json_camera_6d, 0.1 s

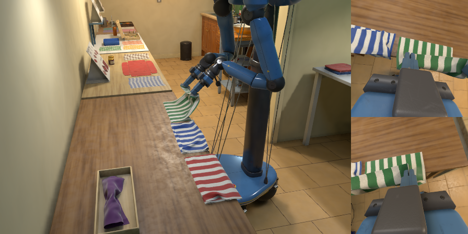R 65 -209 1875, -68 71 17, -20 -41 89, 2. L 104 -144 1690, -68 71 17, -20 -41 89, 2. Base. Camera 1540, -2 -91 -42
{"right": {"position": [0.065, -0.209, 1.875], "rotation": [-0.704, -0.572, -0.422, -0.203, -0.407, 0.891], "gripper": 0.002}, "left": {"position": [0.104, -0.144, 1.690], "rotation": [-0.702, -0.571, -0.426, -0.203, -0.413, 0.888], "gripper": 0.002}, "base": [0.000, 0.000, 0.000]}

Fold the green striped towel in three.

{"right": {"position": [0.066, -0.208, 1.875], "rotation": [-0.705, -0.570, -0.421, -0.203, -0.407, 0.891], "gripper": 0.000}, "left": {"position": [0.105, -0.143, 1.690], "rotation": [-0.704, -0.568, -0.426, -0.204, -0.414, 0.887], "gripper": 0.000}, "base": [0.000, 0.000, 0.000]}
